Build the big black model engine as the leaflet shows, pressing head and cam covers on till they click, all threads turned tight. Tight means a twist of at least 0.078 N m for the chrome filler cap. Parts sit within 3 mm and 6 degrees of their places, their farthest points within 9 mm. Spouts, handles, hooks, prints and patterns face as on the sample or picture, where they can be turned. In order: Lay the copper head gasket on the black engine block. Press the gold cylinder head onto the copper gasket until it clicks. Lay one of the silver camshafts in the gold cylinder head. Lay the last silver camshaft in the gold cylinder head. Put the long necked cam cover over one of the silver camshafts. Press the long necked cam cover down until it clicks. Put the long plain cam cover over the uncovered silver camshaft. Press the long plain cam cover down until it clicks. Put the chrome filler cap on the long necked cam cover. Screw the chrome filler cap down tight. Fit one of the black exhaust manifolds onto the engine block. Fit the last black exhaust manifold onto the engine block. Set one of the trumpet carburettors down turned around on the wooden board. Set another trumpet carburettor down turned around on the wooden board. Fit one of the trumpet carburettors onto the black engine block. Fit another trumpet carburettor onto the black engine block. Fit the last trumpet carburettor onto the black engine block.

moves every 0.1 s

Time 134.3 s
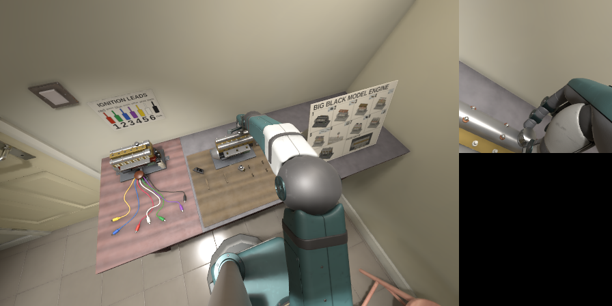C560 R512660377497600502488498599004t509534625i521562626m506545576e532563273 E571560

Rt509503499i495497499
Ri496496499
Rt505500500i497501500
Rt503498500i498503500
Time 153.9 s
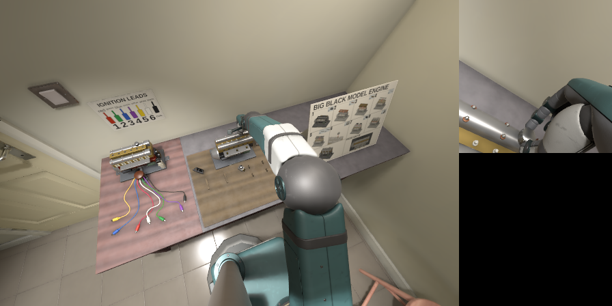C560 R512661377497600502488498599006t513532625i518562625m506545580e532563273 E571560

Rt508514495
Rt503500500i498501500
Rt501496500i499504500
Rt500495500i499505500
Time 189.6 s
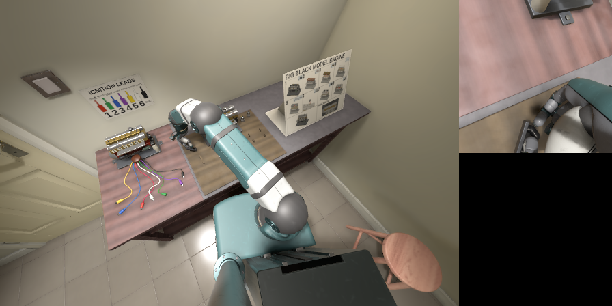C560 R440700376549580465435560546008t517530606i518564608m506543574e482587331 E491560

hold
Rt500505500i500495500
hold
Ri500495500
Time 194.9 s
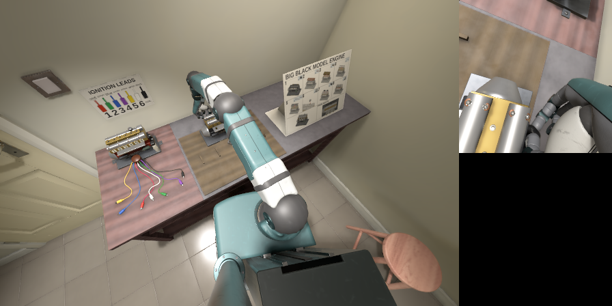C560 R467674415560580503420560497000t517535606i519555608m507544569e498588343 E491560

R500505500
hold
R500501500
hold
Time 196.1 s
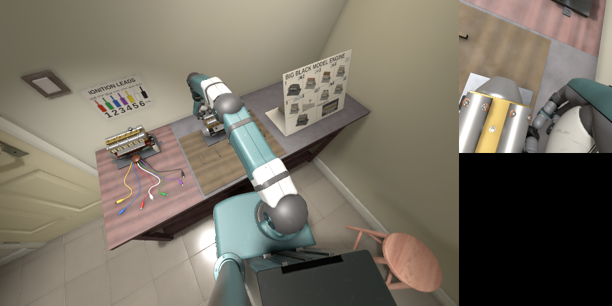C560 R467675415560580503420560497007t517529607i518560608m507544569e498589343 E491560

hold
R500499500
R497495499
R494490500
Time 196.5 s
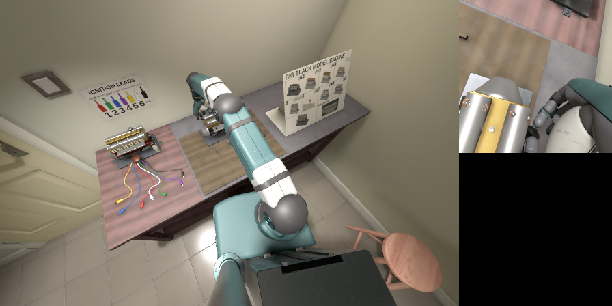C560 R466675414560580503420560497008t517530606i518563608m507544570e498589343 E491560

R493485501501499500500m500500502
R494482501t500501501m500500503
R495481502m500500504
R496483502m500500502
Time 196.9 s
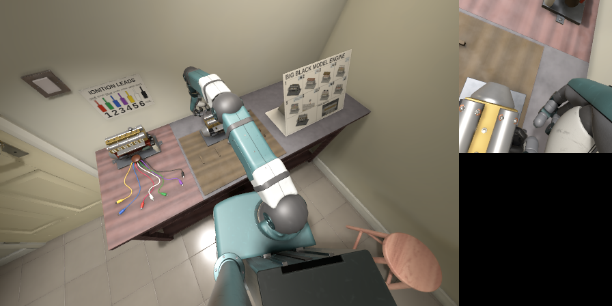C560 R463668415559580504420560496007t517531606i518563608m507543572e497588342 E491560

R498490501m500500502
R500497500
hold
R500500500500500500500
R500500500
Rt501496505i499505507
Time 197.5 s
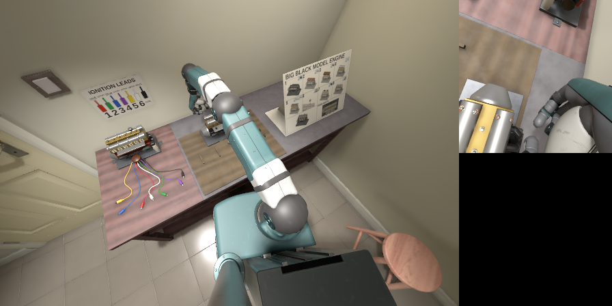C560 R463665415560580504420560496007t517531607i518563608m507543574e497588342 E491560

Rt500484514i497519515
Rt500469518i496534516
Rt498464512i499533509
Rt499472503
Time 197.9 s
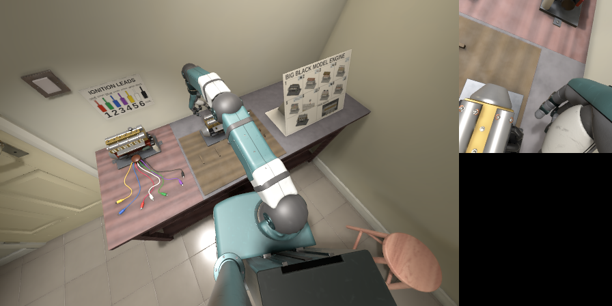C560 R463665415560580504420560496051t517503625i514595626m507543574e497588342 E491560

Rt498485498i502510498
Rt499493498
Rt499497499
hold
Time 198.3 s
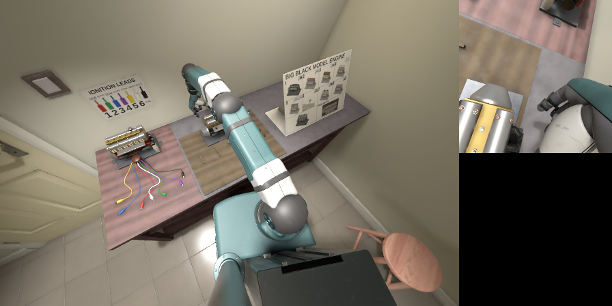C560 R463665415560580504420560496070t516488623i516604624m507543574e497588342 E491560

R502499501500501500500t499510501i499493501
R507495505502506501500t499517502i499487501
R515490511504513502500t500516501
R525485517506522504500t500512500i500494499
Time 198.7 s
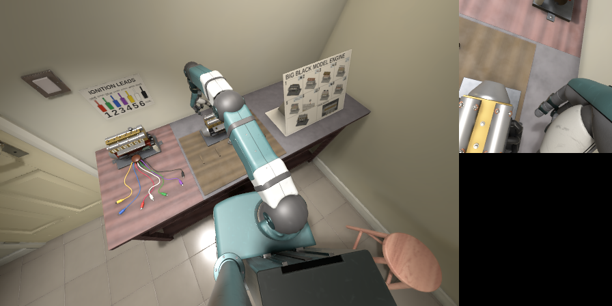C560 R466663417559581501419558505050t515502625i515591626m507543574e500585342 E491560

R532483521508528506500t500511500i500493499
R536484523509532507500t500513500i501490500
R539486522508533508500t500513500i500489500
R541490522508533508500t500510500i500489500
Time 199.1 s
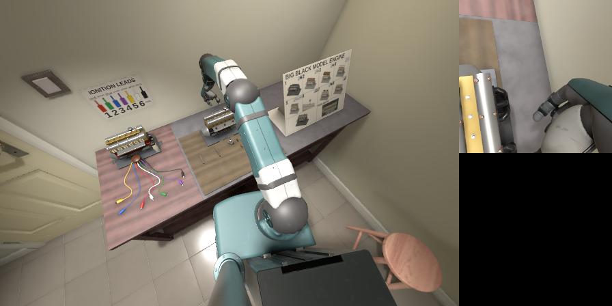C560 R480657426548587487426548546032t515516625i515581626m507543574e509576343 E491560

R542492521509533509500t500507500i500489500
R542495519509533510500t500501499i500496499m500500499
R543497517509533510500t500501500i500495500m499500500
R545502516509532511500t500501500i500496500
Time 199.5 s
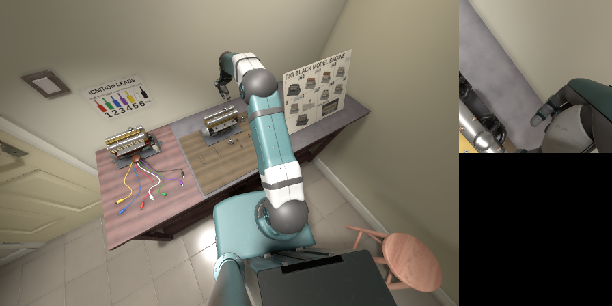C560 R496655434526594480452531582022t515521624i515573625m506543574e520568342 E491560

R545507515509531512500t500502500i500495500m500500498
R546513514510531512500t500501500i500498500m500500501
R547520512510531513500t500501500i500501500m500500501
R547529510510530513500i500501500
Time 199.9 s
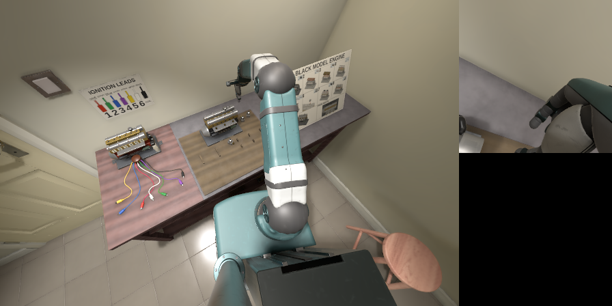C560 R514660440501599486490514599019t515522624i515570625m506543574e529564341 E491560

R546537508510529513500
R541541507509525512500
R535541505508521511500
R528536503506516508500
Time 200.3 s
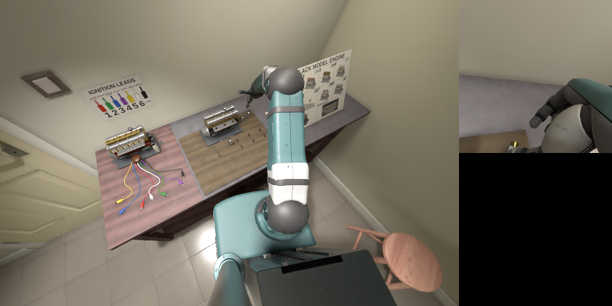C560 R529676444481598502525503597019t515523624i515570625m506543574e536570345 E491560

R521529501505511506500
R511517500503506503500
R505506500
hold
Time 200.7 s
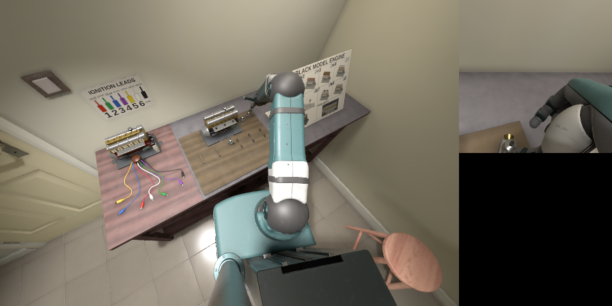C560 R535684444476597509535500594019t515523624i515570625m506543574e539574347 E491560

hold
hold
hold
R497510501
R494520501
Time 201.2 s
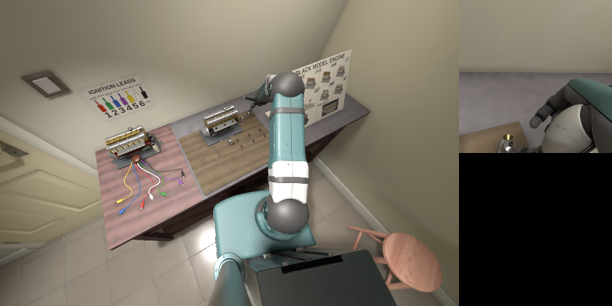C560 R535685445476597509535500594019t515523624i515570625m506543574e539575348 E491560

R493525502500499500500
R494522502
R496518501
R497513500
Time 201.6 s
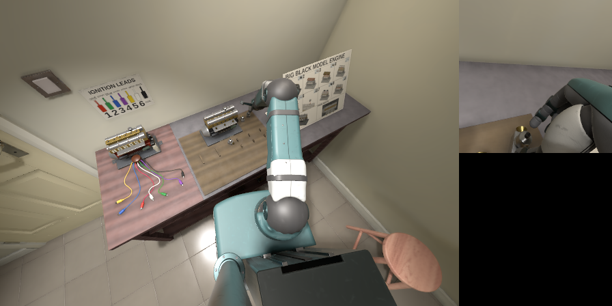C560 R532695445475597509534500594019t515523624i515570625m506543574e538582350 E491560

R498506501500500500500
hold
R500500500
Rt500505500i500495500
hold
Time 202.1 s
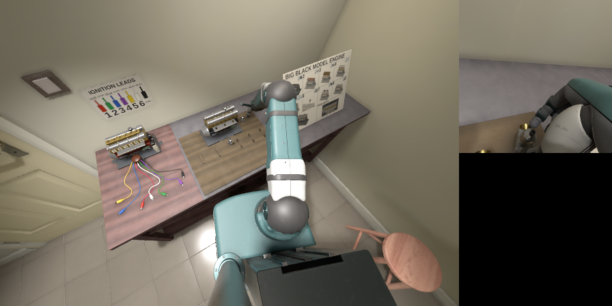C560 R532696445475597509534500594018t515524624i515570625m506543574e538583351 E491560

Rt500505500i500495500
Rt500505500i500495500
Rt500504500i500495500
Rt500504500i500495500
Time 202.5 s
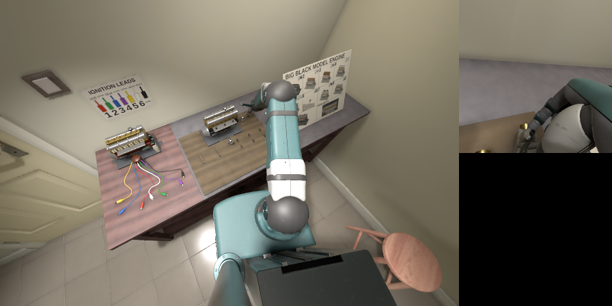C560 R532696445475597509534500594008t515530624i516563626m506543574e538583351 E491560

Rt499504500i500494500
Rt500502499i500497499
Rt500504499i500496499m500500497
hold
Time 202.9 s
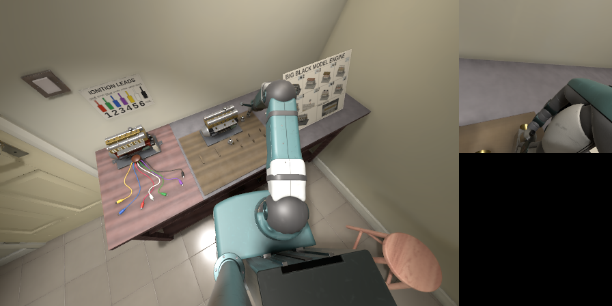C560 R532696445475597509534500594007t515530624i515561626m506543574e538583351 E491560

Rt501507499i501494499m500500497
Rm500500497
hold
hold
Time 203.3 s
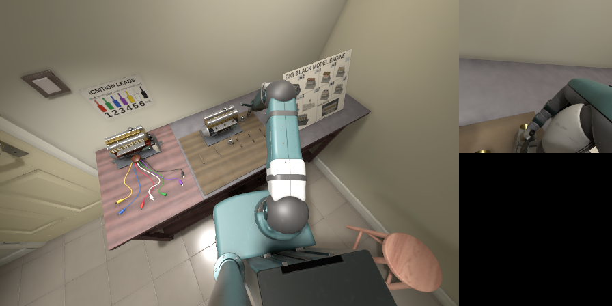C560 R532696445475597509534500594006t516531625i516561626m506544570e538583351 E491560

R500496500m500500498
R500491500
R499482499500499499500
R498474497498496497500
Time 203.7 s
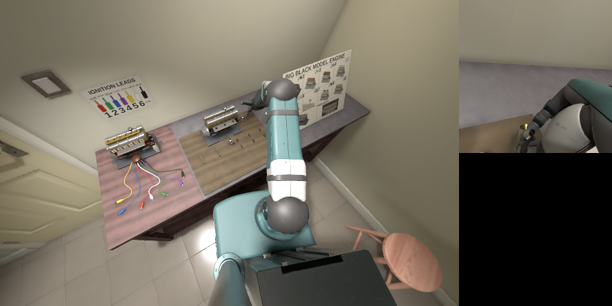C560 R532693445476597508533500594006t516531625i516561626m506544569e538580350 E491560

R494466491495490493500
R491462485492484489500
R488460480490478486500
R486461478488475485500
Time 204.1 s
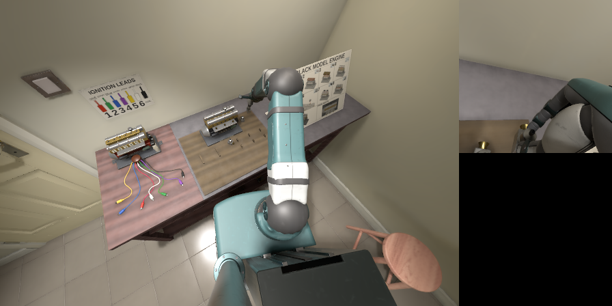C560 R529678439489599495513506599006t516531625i516561626m506544568e536568344 E491560

R486464477488473485500
R486469476487471486500
R486474475487470487500
R487477474488470488500
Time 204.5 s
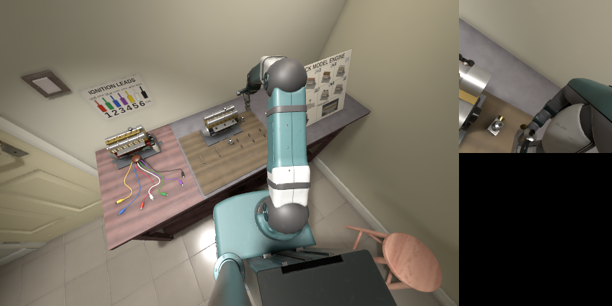C560 R525664428515597479476524594006t516531625i516561626m506544568e533560338 E491560

R487480474488469489500
R488484474487469490500
R488488474487469491500
R489491473488468492500
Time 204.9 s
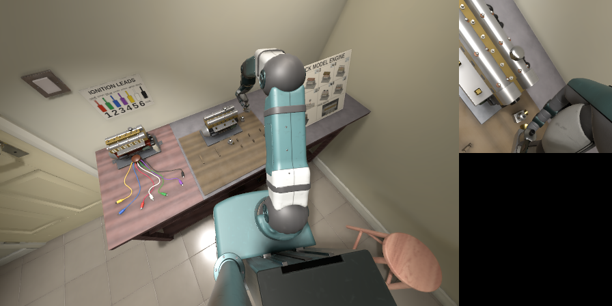C560 R521657417539589476444544570006t516531625i516561626m506544568e529556335 E491560

R490493472488468493500
R491495472487468494500
R491497472487468495500
R492499472487467497500
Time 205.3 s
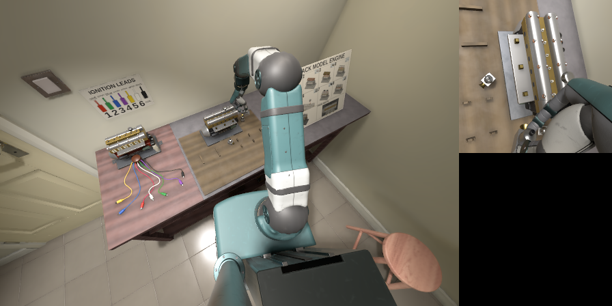C560 R518655406556581484424558530006t516531625i516561626m506544568e526554332 E491560

R493501471487467498500
R494503471487468499500
R495505472487469500500
R495507472486469501500t500505499i501494498
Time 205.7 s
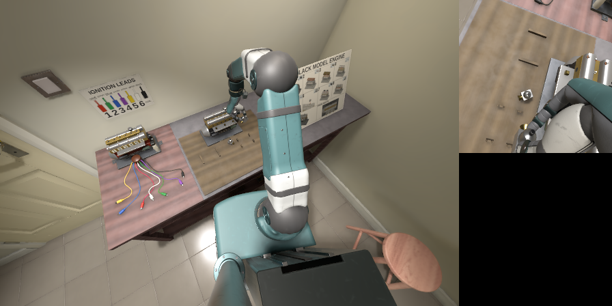C560 R515655395562578498423561482006t516531625i516561626m506544568e523552330 E491560

R496510472486469502500
R497512472486469503500
R498515472485469504500
R499518472485469505500
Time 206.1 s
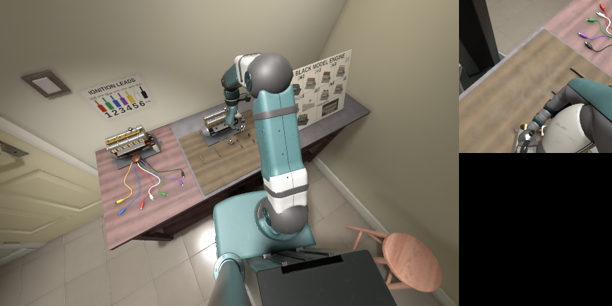C560 R514660383557582509439550439006t515531625i516561626m506544568e520553330 E491560

R499522472484470506500
R500526472484471507500
R501530473484472508500
R501534474484473509500
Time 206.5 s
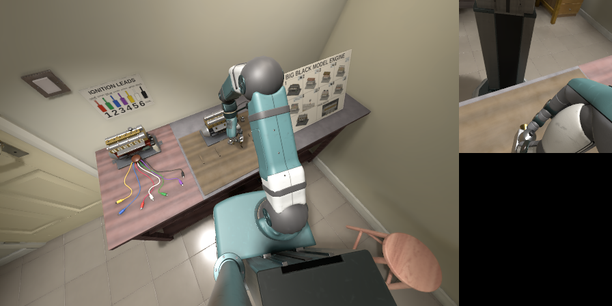C560 R513671371544589511467527409006t515531625i516561626m506544568e516557332 E491560

R501535477484476509500
R501534480486480509500
R502531483488484508500
R502526486491487507500
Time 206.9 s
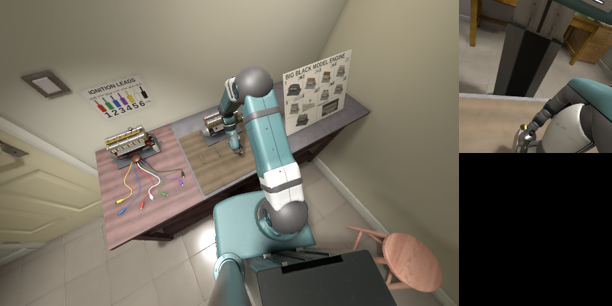C560 R512686362530595503494505400006t515531625i516561626m506544568e513565338 E491560

R501515492495493504500
hold
R500500500500500500500
hold
R500501500
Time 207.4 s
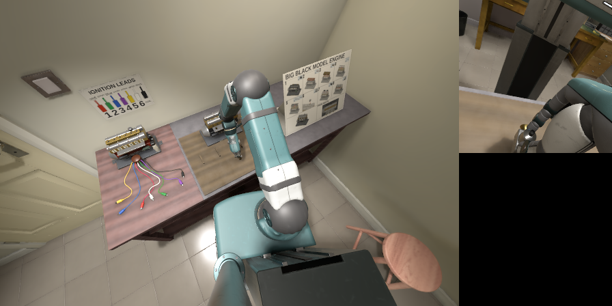C560 R512690360526597500501500400006t515531625i516561626m506544568e512568340 E491560

R497505498500499500500
R494510497500498500500
R493511497500498500500
R495510498500498500500
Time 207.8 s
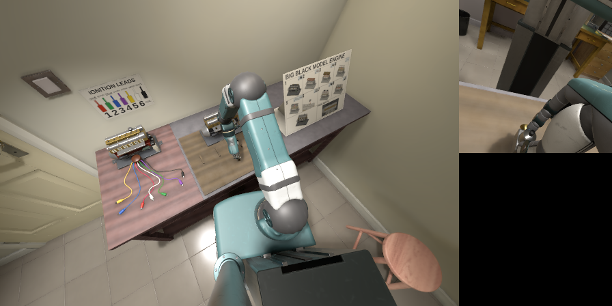C560 R511693359526596501503500400006t515531625i516561626m506544568e511570340 E491560

R498508498
R500507499
R500504500
hold
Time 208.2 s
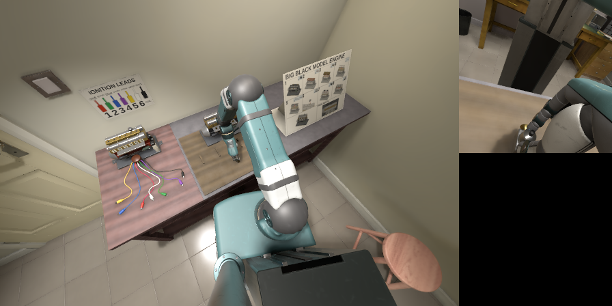C560 R510696359526597501504500400006t515531625i516561626m506544568e509572341 E491560

hold
hold
Rt500503499i500497499
Rt499500500i500499500
Rt500498500i500502500
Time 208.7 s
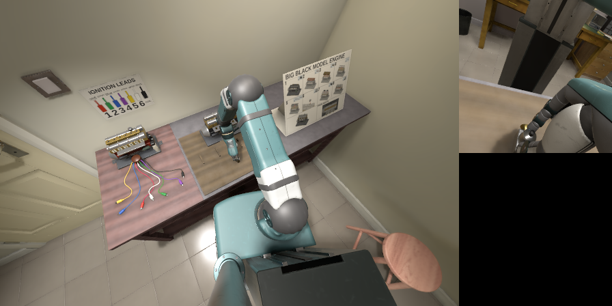C560 R510696359526597501504500400008t515530625i516561626m506544568e509572341 E491560

Rt500496500i500504500
Rt501490499i500511499m500500502
Rt500493499i499509499
Rt500496500m500500502
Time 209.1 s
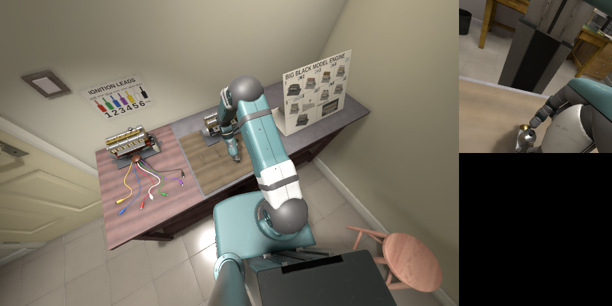C560 R510696359526597501504500400020t515522624i515571625m506544570e509572341 E491560

Ri500501500m500500502
R499494500t500501500m500500502
R496484500500499500500m500500502
R493476500500498500500i500499500m500500502
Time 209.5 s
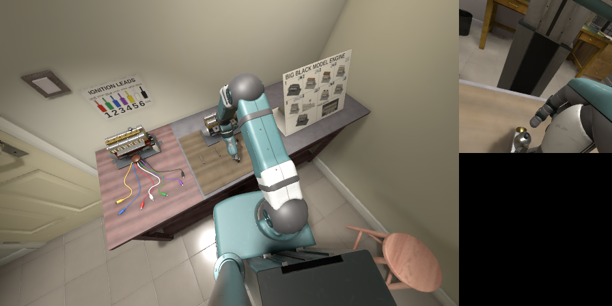C560 R509692359526597502505500400019t516523624i516571625m506543572e509570340 E491560

R493474499500498500500m500500502
R495480499500498500500m500500502
hold
hold
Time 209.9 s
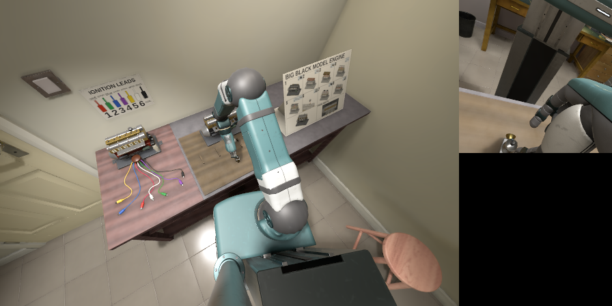C560 R507685359526597502507500400019t516523624i516571625m506543574e509565336 E491560

hold
hold
R500491505504504498500
R499481511508509496500
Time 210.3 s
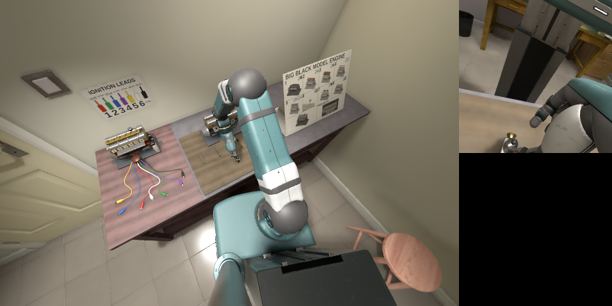C560 R507683360528596504503504400019t516523624i516571625m506543574e509564336 E491560

R499470518513516494500
R499464522516521493500
R499462526518524492500
R498464527518526493500
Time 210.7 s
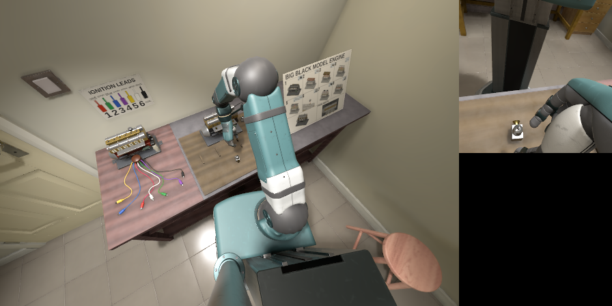C560 R507668370540590516475528407019t516523624i516571625m506543574e513555330 E491560

R499469528518527494500
R500473528518528495500
R500477529517529496500
R501480529516529498500
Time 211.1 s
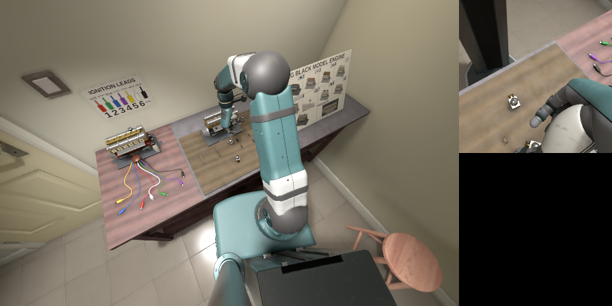C560 R507657382553583518444550434019t516523624i516571625m506543574e517550326 E491560

R502483530516530499500
R503485529516530500500
R503488529515531501500
R503490529515531502500
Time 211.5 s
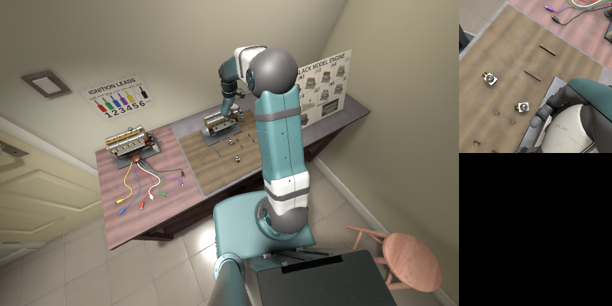C560 R508651394560580510424560477019t516523624i516571625m506543574e520548325 E491560

R505493530515531504500
R506495530514530505500
R506496529514530506500
R507498529514531507500
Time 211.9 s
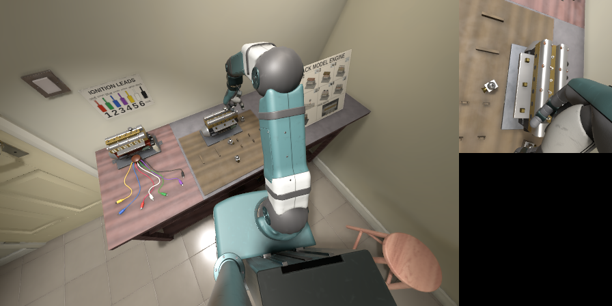C560 R511649406556583500420554524019t516523624i516571625m506543574e523549326 E491560

R508500529513531508500
R509502529513530509500
R509505529513530511500
R510509528513529512500
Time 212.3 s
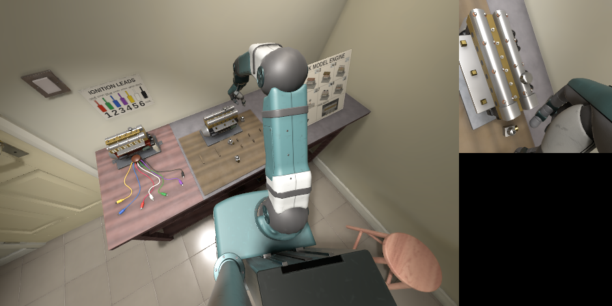C560 R514650418542590494434536566019t516523624i516571625m506543574e526550328 E491560

R510515527513528513500
R511521527513528514500
R511532526513526514500
R511542523512523513500
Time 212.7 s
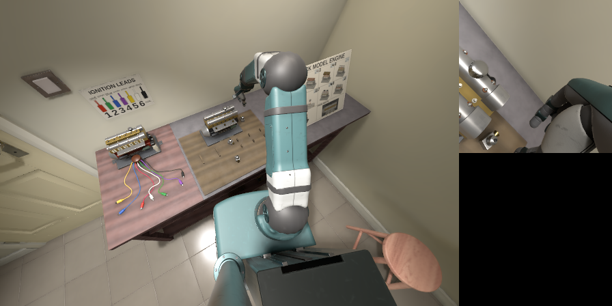C560 R517661430522598498460511591019t516523624i516571625m506543574e529554333 E491560

R509550517509517511500
R506552511506512508500
R504546505504506504500
R502537501502503502500
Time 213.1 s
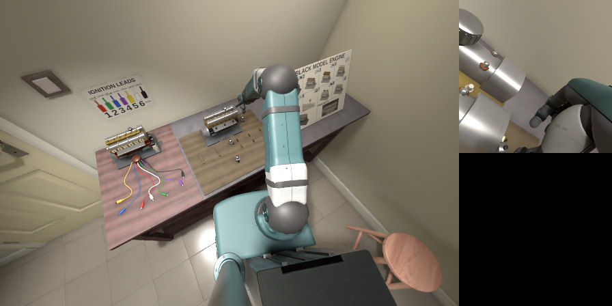C560 R519680434512599503474500597019t516523624i516571625m506543574e530565342 E491560

R501521500
hold
hold
hold
hold
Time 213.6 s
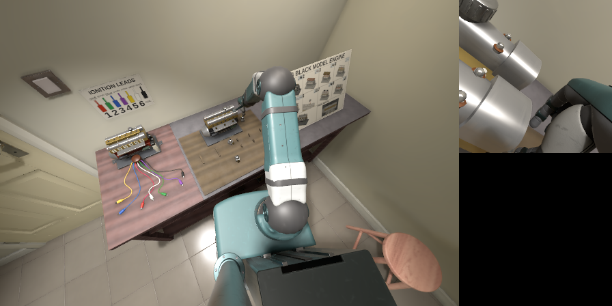C560 R519684434512599503475500597019t516523624i516571625m506543574e530569344 E491560

R500511500
R501521500
R502525501
R503522501
